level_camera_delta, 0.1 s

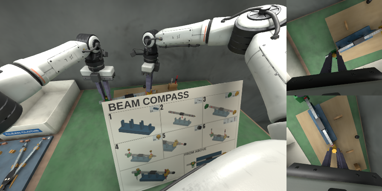R 34 357 462, 0 100 0, 33 0 95, 19. L -195 356 389, 0 100 0, 100 0 -3, 18. Base. Head -25 42. Camera 462, 0 67 75, 100 0 0

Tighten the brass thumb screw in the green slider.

R500501500500553499481 L500501500499554500482 B500500500
